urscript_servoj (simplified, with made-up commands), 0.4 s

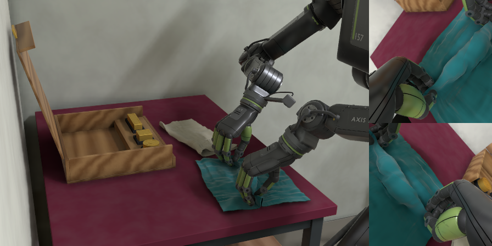R joints 41 29 -71 114 17 -77 58, 424 -32 13, 1 1 -100, 95 31 1, 0, tips 18 48 118, 21 62 124, 4 59 123, -12 60 122, -28 62 109. L joints 59 52 -90 117 29 -52 58, 437 147 14, 2 0 -100, -91 41 -2, 0, tips 18 -48 118, 21 -61 124, 4 -59 123, -12 -60 122, -28 -62 109. Torso joints 432. Base. Camera 832 965 546, -25 -89 -37, -96 26 1
right: servoj([0.7208, 0.5115, -1.2466, 1.9859, 0.2982, -1.3385, 1.0142])
right: rq_move(255)
right: set_thumb([0.018, 0.048, 0.118])
right: set_index([0.021, 0.062, 0.124])
right: set_middle([0.004, 0.059, 0.123])
right: set_ring([-0.012, 0.060, 0.122])
right: set_little([-0.028, 0.062, 0.109])
left: servoj([1.0323, 0.9159, -1.5738, 2.0342, 0.5112, -0.9110, 1.0053])
left: rq_move(255)
left: set_thumb([0.018, -0.048, 0.118])
left: set_index([0.021, -0.061, 0.124])
left: set_middle([0.004, -0.059, 0.123])
left: set_ring([-0.012, -0.060, 0.122])
left: set_little([-0.028, -0.062, 0.109])
set_torso([0.432])
set_base([0.000, 0.000, 0.0000])

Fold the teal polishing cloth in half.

right: servoj([0.7249, 0.5137, -1.2483, 1.9765, 0.3078, -1.3317, 0.9999])
right: set_thumb([0.019, 0.065, 0.110])
right: set_index([0.020, 0.045, 0.119])
right: set_middle([0.005, 0.053, 0.121])
right: set_ring([-0.012, 0.057, 0.122])
right: set_little([-0.028, 0.059, 0.109])
left: servoj([1.0387, 0.9174, -1.5793, 2.0181, 0.5344, -0.8943, 0.9814])
left: set_thumb([0.019, -0.065, 0.109])
left: set_index([0.020, -0.041, 0.118])
left: set_middle([0.005, -0.052, 0.121])
left: set_ring([-0.012, -0.056, 0.122])
left: set_little([-0.028, -0.058, 0.109])
